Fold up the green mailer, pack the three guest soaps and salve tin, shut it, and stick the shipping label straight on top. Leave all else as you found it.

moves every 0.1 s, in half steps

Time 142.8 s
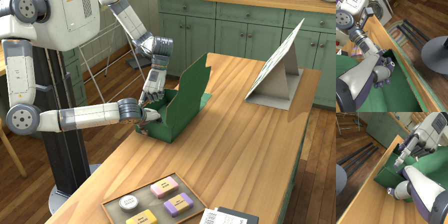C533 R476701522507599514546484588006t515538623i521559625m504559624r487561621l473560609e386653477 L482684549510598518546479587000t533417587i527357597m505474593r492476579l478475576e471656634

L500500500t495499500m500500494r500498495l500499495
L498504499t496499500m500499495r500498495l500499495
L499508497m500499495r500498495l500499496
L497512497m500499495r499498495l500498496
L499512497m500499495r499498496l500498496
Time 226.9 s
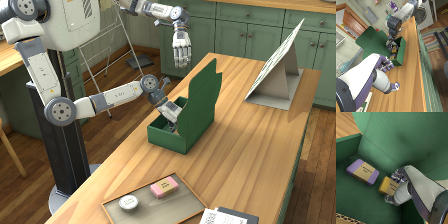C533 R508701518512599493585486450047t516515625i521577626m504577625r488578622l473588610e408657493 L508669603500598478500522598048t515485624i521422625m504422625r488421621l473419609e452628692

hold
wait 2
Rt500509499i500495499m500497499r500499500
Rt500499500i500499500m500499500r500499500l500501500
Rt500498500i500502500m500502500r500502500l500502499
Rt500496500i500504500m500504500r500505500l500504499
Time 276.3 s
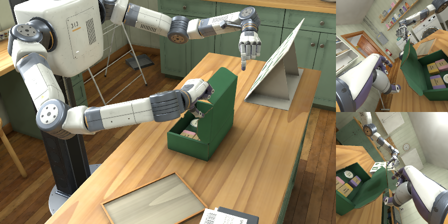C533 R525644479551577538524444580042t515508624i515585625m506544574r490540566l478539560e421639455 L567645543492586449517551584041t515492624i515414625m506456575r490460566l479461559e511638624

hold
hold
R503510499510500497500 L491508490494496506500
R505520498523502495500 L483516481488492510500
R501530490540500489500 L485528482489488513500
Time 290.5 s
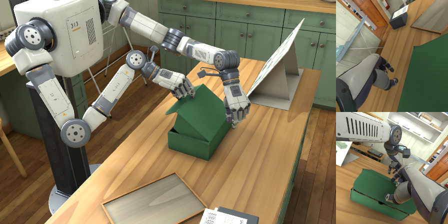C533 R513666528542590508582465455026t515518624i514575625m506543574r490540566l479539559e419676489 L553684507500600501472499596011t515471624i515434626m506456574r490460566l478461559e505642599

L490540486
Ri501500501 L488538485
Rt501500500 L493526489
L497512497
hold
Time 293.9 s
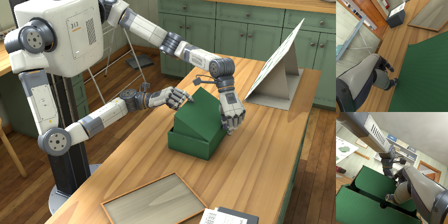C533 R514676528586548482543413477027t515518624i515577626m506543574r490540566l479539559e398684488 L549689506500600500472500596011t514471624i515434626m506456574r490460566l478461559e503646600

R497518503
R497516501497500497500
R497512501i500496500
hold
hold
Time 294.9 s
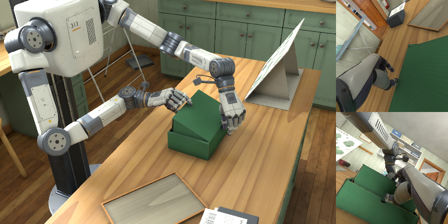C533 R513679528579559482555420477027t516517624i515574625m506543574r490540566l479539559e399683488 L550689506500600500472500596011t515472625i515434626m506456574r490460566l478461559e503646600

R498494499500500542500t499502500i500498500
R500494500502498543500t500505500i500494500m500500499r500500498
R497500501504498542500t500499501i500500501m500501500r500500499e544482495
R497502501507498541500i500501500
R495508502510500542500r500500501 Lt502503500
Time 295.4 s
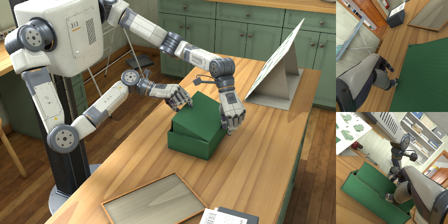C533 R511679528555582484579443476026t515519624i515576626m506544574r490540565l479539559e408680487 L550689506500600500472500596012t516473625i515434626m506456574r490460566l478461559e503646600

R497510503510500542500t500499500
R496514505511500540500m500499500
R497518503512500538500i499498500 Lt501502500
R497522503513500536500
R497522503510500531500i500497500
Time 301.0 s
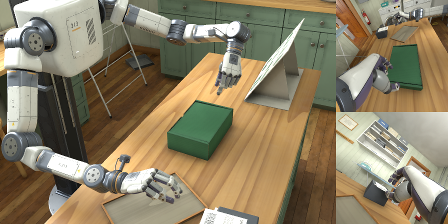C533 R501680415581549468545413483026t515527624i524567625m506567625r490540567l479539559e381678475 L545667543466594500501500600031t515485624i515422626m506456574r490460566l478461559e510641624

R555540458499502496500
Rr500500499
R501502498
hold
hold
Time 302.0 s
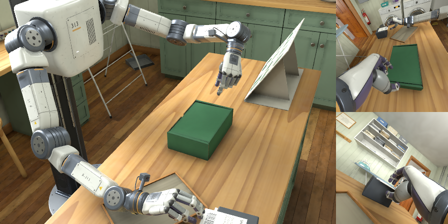C533 R515688407582547468544412482026t515526625i524568625m506567625r490540566l479539559e402674475 L545667543466594500501500600031t515485624i515422626m506456574r490460566l478461559e510641624

R532502488
R522500493
hold
hold
R498500499
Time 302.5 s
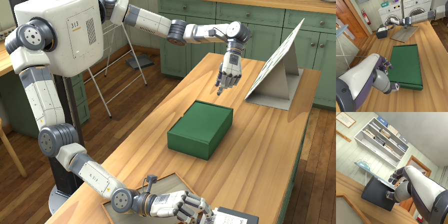C533 R520688405582547468544412482026t515526625i524568625m506567625r490540566l479539559e408672474 L545667543466594500501500600031t515485624i515422626m506456574r490460566l478461559e510641624

hold
Rt500506500i500496500m500495500
hold
Rt500506500i500496500m500495500
Rt500505500i500496500m500495500
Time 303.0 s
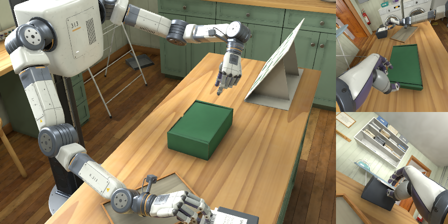C533 R520688405582547467544412482015t515532625i524563625m506562625r490540566l479539559e408672474 L545667543466594500501500600031t515485624i515422626m506456574r490460566l478461559e510641624

Rt500505500i500496500m500495500
Rt500505500i500496500m500495500
Rt500505500i500496500m500495500
Rt500505500i500496500m500495500
Rt500505500i500496500m500494500
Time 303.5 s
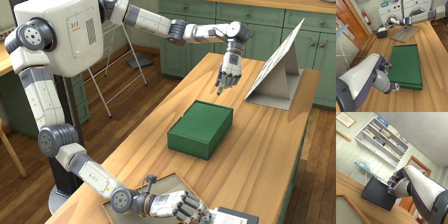C533 R520688405582547467544412482003t515539625i524557625m506555626r490540566l479539559e408672474 L545667543466594500501500600031t515485624i515422626m506456574r490460566l478461559e510641624

Rt500505499i500495500m500499499
Rt500503499i500495500
Rt500503499i500499500m500496499
Rt500507498i499498499m500493498
Rt501512496i499497498m499492497r500500497l500500498
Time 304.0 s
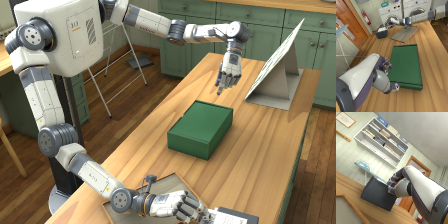C533 R520687405582547467543412482000t515540625i524555626m507555626r490540566l479539559e408672474 L545667543466594500501500600031t515485624i515422626m506456574r490460566l478461559e510641624

Rt501515495i499495498m499492496
Rt501513496r500500497l501500497
Rt501511496m499491496r500500497
Rr500500497l501501498
Ri498494498r500500497l500500498
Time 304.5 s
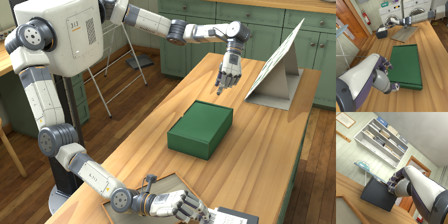C533 R520687405582547467543411483000t515542624i524554625m506555626r490540561l479540555e408672474 L545667543466594500501500600031t515485624i515422626m506456574r490460566l478461559e510641624

Rr500500497l500500498
hold
Ri499495498r500501498l500501498
R496500501
R490494503
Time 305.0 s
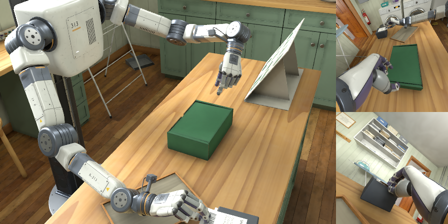C533 R520687405582547467543412483000t515542624i523554625m506554626r491540558l479541552e408672474 L545667543466594500501500600031t515485624i515422626m506456574r490460566l478461559e510641624

R481484506r499501499l500501499
R473474510
R464456513
R467442514i499495498m500494497r500501499
R469430515
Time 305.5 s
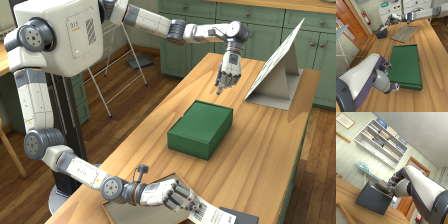C533 R513678408582547467544412482000t515542624i523554625m506553626r490542557l478541552e397674472 L545667543466594500501500600031t515485624i515422626m506456574r490460566l478461559e510641624

R472426524
R480434557500500500500
R490446594500502500500
R502468626
R512482640500504500500
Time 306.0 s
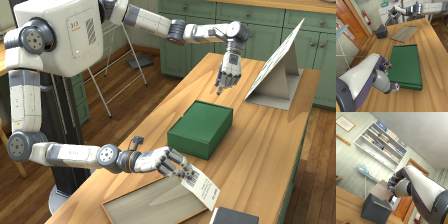C533 R510665424581547466544412482000t515542624i523554625m506553626r490542556l478541551e384675471 L545667543466594500501500600031t515485624i515422626m506456574r490460566l478461559e510641624

R517494648498504499500e502550573
R517494648498504499500
R517494648500504500500
R517494648500504500500
R517494648500504500500e526540607
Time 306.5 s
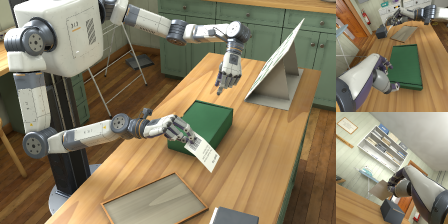C533 R514664463580547463543412480000t515542624i523554625m506553626r490542556l478541551e386687491 L545667543466594500501500600031t515485624i515422626m506456574r490460566l478461559e510641624

R516494646500504500500e523528589
R516492646500504500500e520514556
R517494648500504500500e525504526
R516498646500504500500e534496506
R518506647500504500500e546492497
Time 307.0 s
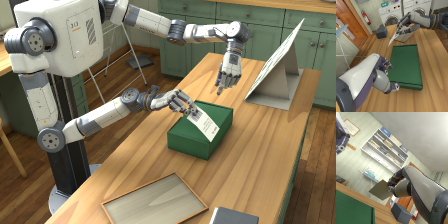C533 R518662494579547460542412479000t515542624i523554625m506553626r490542556l478541551e392690504 L545667543466594500501500600031t515485624i515422626m506456574r490460566l478461559e510641624

R518514647500504500500e555492507
R515516637500504500500e550498537
R509512593
R505504540
R501502504
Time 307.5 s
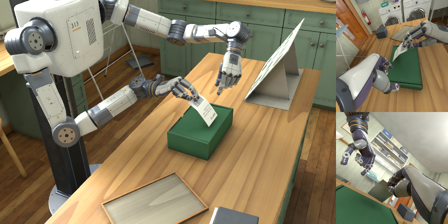C533 R521665521577547458541412478000t515542624i523554625m506553626r490542556l478541551e402690510 L545667544466594500501500600031t515485624i515422626m506456574r490460566l478461559e510641624

hold
hold
hold
hold
R500500500 L499500502
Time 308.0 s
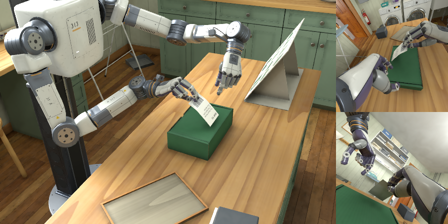C533 R520665520578547458542412478000t515542624i523554625m506553626r490542556l478541551e401690510 L545667543466594500501500600031t515485624i515422626m506456574r490460566l478461559e510641624

hold
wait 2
R501512498495498502500
R501524498490494505500
R501530498490494505500
R500526500
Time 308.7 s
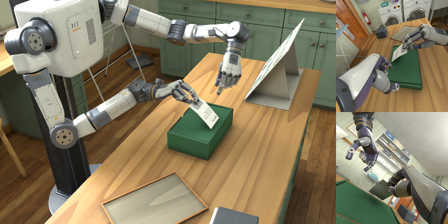C533 R521668520578547458544412483000t515542624i523554625m506553626r490542556l478541551e400689508 L545667543466594500501500600031t515485624i515422626m506456574r490460566l478461559e510641624

R497522501497500501500
R495522502
R490522505
R487524506t501509497i499494497r500501499
R487524508
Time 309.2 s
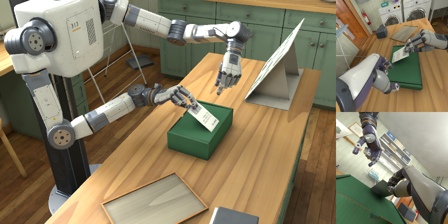C533 R519674521577547457545412484000t515542624i523554625m506553626r490542556l478541551e397690508 L545667543466594500501500600031t515485624i515422626m506456574r490460566l478461559e510641624

R487524508 L498502495
R489524507 L486508474
R490526505 L473514450
R490526503 L464516434
R490526503 L462518427
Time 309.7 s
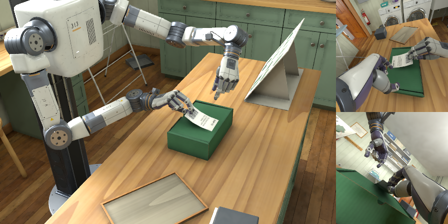C533 R516680522577547457545412484000t515542624i523554624m506552626r490543556l478541551e394691508 L541669536466594500501500600031t515485624i515422626m506456574r490460566l478461559e509643619

R495522502 L462528429
R497516503 L463536432500498500500
L465546437
L470550442
R500500500 L476548455
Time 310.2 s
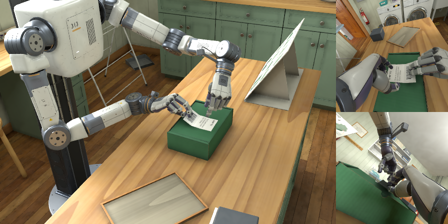C533 R515683523577547457545412484000t515542624i523553624m506552626r490543556l478541551e393691508 L532678520466594500500500600031t515485624i515422626m506456574r490460566l478461559e505647609

L483540471
L493530485
L498526495e499502497
L500522500
L501520503
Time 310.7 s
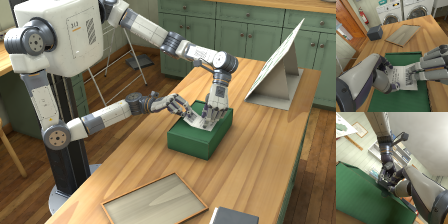C533 R515683523577547457545412484000t515542624i523553624m506552626r490543556l478541551e393691508 L530685515466594500500500600031t516486624i516422626m506456574r490460566l478461559e504648606

L501520503t499499501
hold
Lt498498501
R499498502 Lt497498500i498499500
hold
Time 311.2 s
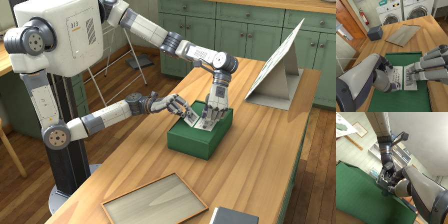C533 R515684523577547457545412484000t515541625i523553624m506552626r490543556l478541551e393691508 L530685515466594500501501600031t517486625i516422625m506456574r490460566l478461559e504648606

R503500499
R503500499 Lt497497500
hold
Li499499500
R503502499 Lt497497499
Rt500511496i499496499
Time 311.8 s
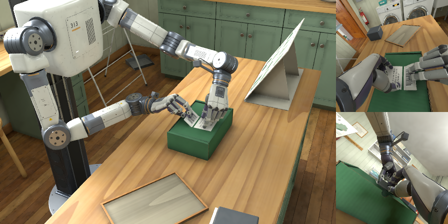C533 R515684523577547457545412484000t515541625i523553624m506552626r490543556l478541551e393691508 L530685515466594500501501600031t516486625i515422625m506456574r490460566l478461559e504648606

Li498499500
Lt496497500
hold
Rt500505498i500498499m500498499 L503520503t497496500
Rt500501500i500500499m500499500 L503524503
R497500501t500498500i500502500m500502500
R490498505t500496500i500505500m500505500 Li499499500
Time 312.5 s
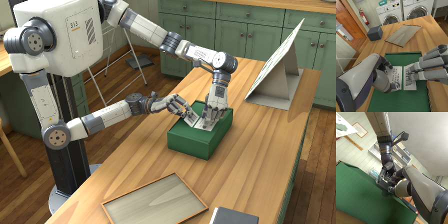C533 R515683523577547457545412484000t515539625i523554624m507553626r490543556l478541551e393691508 L530685515466594499501501600031t515485624i515422625m506456574r490460566l478461559e504649606

R484498509t500493500i500508501m500509500r500499502l500499502
R483496511t499495499i500505501m500507500r500497503l500499504 Lt496496499
R480498514t498496498r500498506l500499503 L501524503i499498500
R478500515r500499504l501499505
R478502513 Li498496501
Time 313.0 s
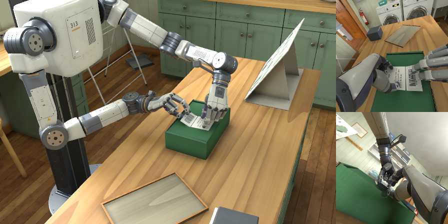C533 R512683524577546457544412484014t514531624i523560625m507561626r490540561l478540556e391691509 L529685515466594499501501600028t517484624i516425625m506456574r490460566l478461559e504649606

R481502512r500500502l501499504
R483502513r500500502l500500502 Lt494498500i498493501
Rt500499499r500500502 Li497491501
Rt500499499r500500502l500500501 Lt493498500
Rr500500502 Li497491500
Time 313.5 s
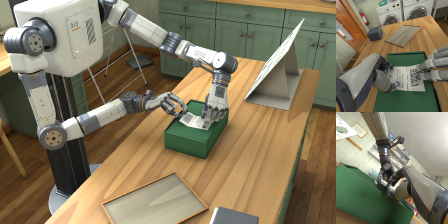C533 R510683525577546457544412484013t515533624i523560625m507561626r490540564l478539559e389691509 L530685515466594499501501600028t516483624i516425625m506456574r490460566l478461559e504649606

R493504508t500499500 Lt493499500i497491500
Rt500500501 Lt494501500
Li498492500
L504528501t494503500
L503530503t494503500
R501502498 Lt494504500
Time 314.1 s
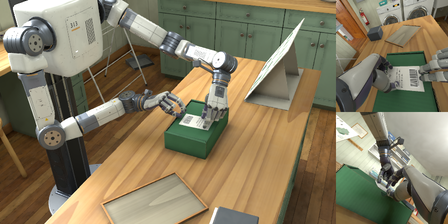C533 R508683527577547457544412484013t515532624i523560625m507561626r490540566l479539560e388692510 L530685515466594499500501600028t515482624i514422625m506456574r490460566l478461559e504649606

R497502501
R495504502 Lt494505500i499493500
R494504504 Lt494506500
R497504501
L503532503t494507500
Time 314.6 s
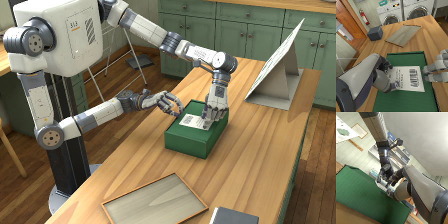C533 R506683528577547457544412484013t515532624i523560625m507561626r490540566l479539560e386692510 L530685515466594499500501600028t515482624i514421625m506456574r490460566l478461559e504649606

R503504497
hold
Lt494508501i499493501
Li500493501
Rt500500501
R508506496 Lt494509500
R508506494 L502532505i499494500
Lt493509500
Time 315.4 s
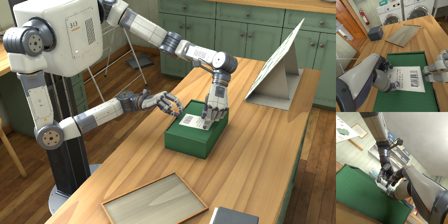C533 R507683527577547457544412484012t515534625i523560625m507561626r490540566l479539560e386692510 L530685515466594499500501600029t515483625i515421626m506456574r490460566l478461559e504649606

Lt493510500
Rt501499500
Li499494499
R505502498t500495500i500504500m500503500 L502530505t493511499
R500494494t500494500 L504516506502498501500
R493484485t500493500 L504500508501496503500t496504500i500499500
R478464456t500494500 L499486510499494502500t500490499i501510500m500500498r500500499l501500499
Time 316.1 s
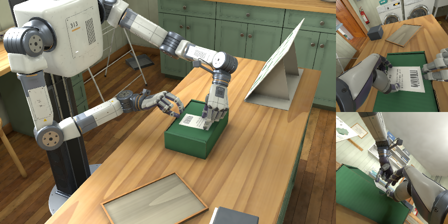C533 R506682526577547457545412484020t515529624i523564625m507564626r490540566l479539560e386692509 L530685515466594500499500600037t513488624i515416625m506456574r490460566l478461559e504649606

R466450424t500499500 L485474512t503475496i502523497m500500497r500500497l501500497
R458450402t500501500e454480422 L457474521t505463490i504534491m500500497
R457460393t500502500 L434486531500500500500t501508501i499494501m500500502r500500501l500500502
R461470384 L430504536m500500502l500500502
R463476385 L440514532m500500502
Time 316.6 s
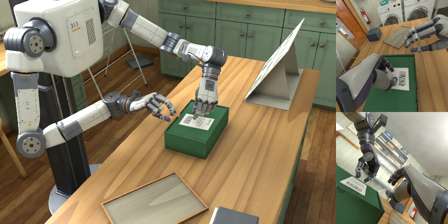C533 R497672504577547458545412484021t515529624i523564625m507564626r490540566l479539560e375687492 L520681521466594499497500600018t515475624i515428625m507456573r491460565l479461559e503653617

R466482394500500500500e450456420 L462522518m500500501l500500501
R471488413e458458434 L482524508t500503500i500498500
R479492433 L497524501
R485498452 L502522501
R490498473
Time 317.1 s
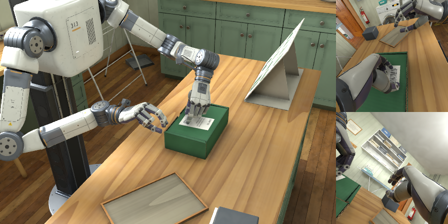C533 R491668484578547458545412484021t515529624i523564625m507564626r490540566l479539560e365678478 L515685523466594499497501600031t515485624i515422625m507456574r491460566l479461560e501657621

hold
L500512500
hold
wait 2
Lt499499500
R500500500
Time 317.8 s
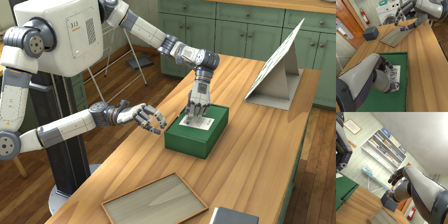C533 R490668483577547458545412484021t515529624i523564625m507564626r490540566l479539560e364677477 L515685523466594498497501600031t515485624i515422625m507456574r491460566l479461560e501657621

R498500499
Li499499500
hold
hold
Rt500494500i500506500m500506500 L500494500t499505500i499492500
Rt500483500i500518500m500518500 L501472503t498520500i499478499
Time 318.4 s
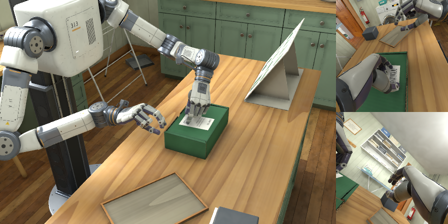C533 R490668483577547458545412484027t515526624i523568625m507568626r490540566l479539560e364677477 L515685523466594499497500600036t515488624i514417625m507456574r491460566l479461560e501657621

Rt500472500i500529500m500526500 L508438518499498496500t499529498i500470497
Rt500469500i500531500m500533500 L517414540497496490500t501522498i501481498
Rt500476499i500521499m500526499 L531424575493494485500t501509498
Rt500486498i500510499 L541454600490492480500t501501500i501501501e501482604
Ri500504498 L550476616489490477500
